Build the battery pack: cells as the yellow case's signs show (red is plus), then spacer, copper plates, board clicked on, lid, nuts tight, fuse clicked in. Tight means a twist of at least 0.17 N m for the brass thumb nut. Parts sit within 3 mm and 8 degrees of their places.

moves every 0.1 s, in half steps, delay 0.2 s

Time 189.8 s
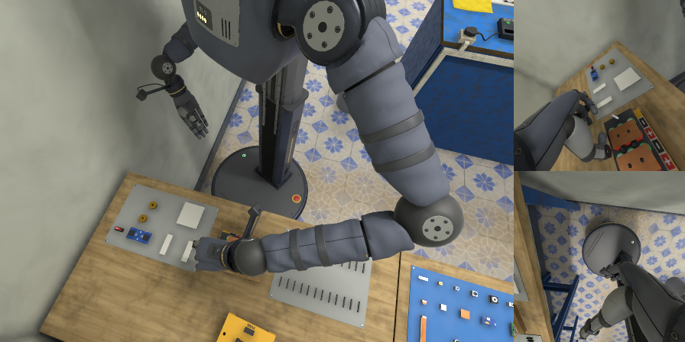C564 R449694380561537430479593531096t515488623i521606624m504606625r487607622l472604602e473629467 L463686280500600500599500489022t517479607i517427607m506456573r490460565l478461558e564610280

L401500525498440502500m500500501
L401504525498440502500
L401510525498442500500
L403516525500442500500
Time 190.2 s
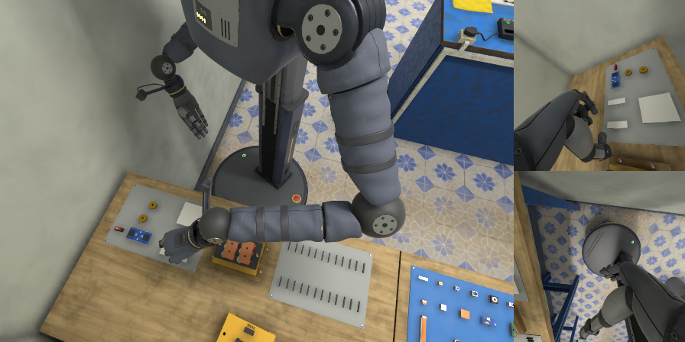C564 R449694380561537430479593531096t515488623i521606624m504606625r487607622l472604602e473629467 L445686285499600500596501527022t516479607i517427607m506456574r490460566l478461559e549629291

L403520525500442500500
L405528524498442500500
L407534526498442500500
L415548524498442500500
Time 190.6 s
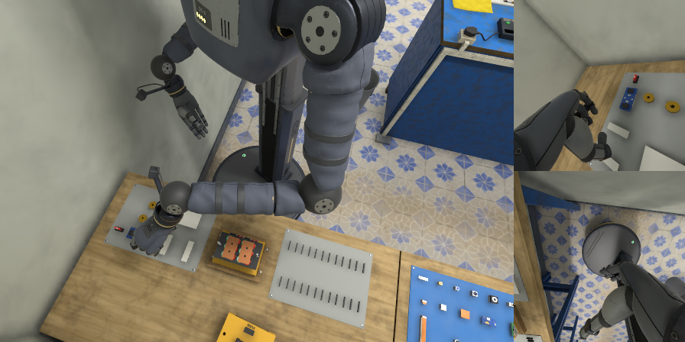C564 R449694380561537430479593531096t515488623i521606624m504606625r487607622l472604602e473629467 L425690290498600499577502564022t516479607i517427607m506456574r490460566l478460559e525643308

L425558521500444498500e383496569
L450564516500454498500e409484536
L476560511498466500500e440482505
L494542503498482500500e470488492
